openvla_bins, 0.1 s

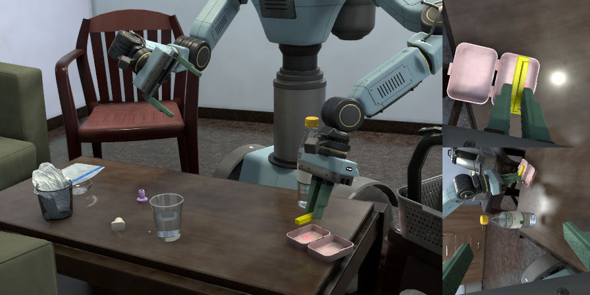R -95 -133 1328, 73 59 -35, -57 80 16, 110. L 191 132 1128, -26 96 8, -58 -23 79, 13. Camera 949, -3 -95 -30

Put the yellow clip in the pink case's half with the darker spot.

128 128 128 128 128 128 255 128 131 129 127 127 129 0
